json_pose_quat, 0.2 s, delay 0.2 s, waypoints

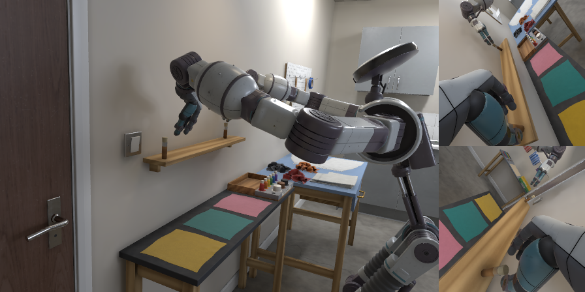R 811 -101 1247, 37 5 -93, -13 99 0, 42, tips 21 27 153, 30 89 155, 6 89 154. L 706 518 1257, 36 6 -93, -16 99 0, 38, tips 21 -28 154, 30 -87 155, 6 -87 155. Base. Camera 51 1520 1437, 44 -88 -19, -89 -46 6
{"right": {"position": [0.811, -0.101, 1.247], "rotation": [0.189, -0.064, 0.980, 0.013], "gripper": 0.042, "thumb": [0.021, 0.027, 0.153], "index": [0.030, 0.089, 0.155], "middle": [0.006, 0.089, 0.154]}, "left": {"position": [0.706, 0.518, 1.257], "rotation": [0.186, -0.081, 0.979, 0.015], "gripper": 0.038, "thumb": [0.021, -0.028, 0.154], "index": [0.030, -0.087, 0.155], "middle": [0.006, -0.087, 0.155]}, "base": [0.000, 0.000, 0.000]}

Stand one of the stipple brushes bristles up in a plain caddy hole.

{"right": {"position": [0.815, -0.100, 1.225], "rotation": [0.188, -0.057, 0.980, 0.011], "gripper": 0.033, "thumb": [0.021, 0.031, 0.153], "index": [0.030, 0.085, 0.155], "middle": [0.006, 0.086, 0.154]}, "left": {"position": [0.706, 0.518, 1.256], "thumb": [0.021, -0.027, 0.154], "middle": [0.006, -0.086, 0.155]}}
